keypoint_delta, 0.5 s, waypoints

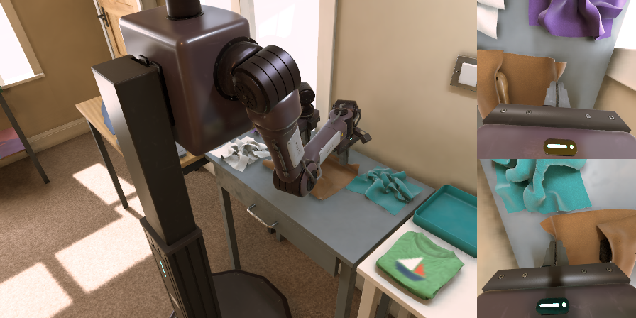R 298 764 977, 7 100 6, -78 9 -61, 2. L 189 763 1119, 8 100 6, 78 -10 62, 3. Base. Camera 1613, -6 59 80, 100 10 0

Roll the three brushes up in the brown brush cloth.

R460486468522494517515500512 L459487469515495512522498518 B500500500
